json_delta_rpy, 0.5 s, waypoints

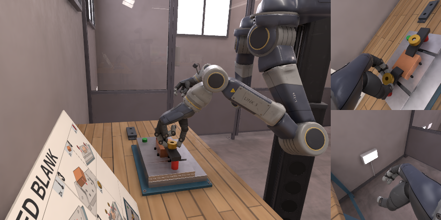R 422 -442 938, 36 50 -79, 82 -58 0, 42, tips 15 18 124, 24 75 125, 6 75 125, -10 40 66, -21 39 59. L 345 305 932, -1 0 -100, -100 0 1, 24, tips 16 -27 124, 23 -66 125, 6 -66 125, -10 -40 59, -21 -40 54. Base. Camera 252 925 1212, 18 -95 -27, -98 -19 3

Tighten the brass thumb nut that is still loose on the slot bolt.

{"right": {"position": {"x": 0.6, "y": -0.2, "z": 0.7}, "thumb": {"thumb_x": 0.1, "thumb_y": 0.1, "thumb_z": 0.0}, "index": {"index_x": -0.1, "index_y": 0.4, "index_z": -0.1}, "ring": {"ring_x": -0.1, "ring_y": 0.0, "ring_z": -0.4}, "little": {"little_x": -0.6, "little_y": -0.1, "little_z": 0.1}}, "left": {"position": {"x": 1.6, "y": 2.3, "z": 0.0}, "rotation": {"roll": -0.3, "pitch": -0.6, "yaw": -58.8}, "grip": 0.11, "thumb": {"thumb_x": -0.3, "thumb_y": -15.9, "thumb_z": -4.0}, "index": {"index_x": -0.9, "index_y": 6.4, "index_z": -1.8}, "middle": {"middle_x": -0.1, "middle_y": 8.7, "middle_z": -2.9}, "ring": {"ring_x": 0.0, "ring_y": -1.0, "ring_z": -2.1}, "little": {"little_x": -0.3, "little_y": -1.8, "little_z": -3.1}}, "base": {"forward": -0.1, "left": 0.2, "turn_left": 0.0}}
